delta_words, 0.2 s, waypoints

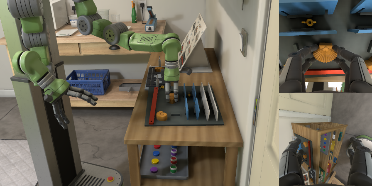R -255 511 964, 60 80 -2, -80 60 -1, 126, tips 18 -74 147, 18 74 147, -18 74 147, -18 -74 147. L 115 606 1245, 0 100 0, -14 0 -99, 37, tips 19 26 146, 18 -27 146, -18 -30 146, -18 30 147. Base. Camera 640, -3 42 91, 100 6 0

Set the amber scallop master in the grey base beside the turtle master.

R right 0i500500500 L right 0 close 17t500484495i500524492m500527491r500473490
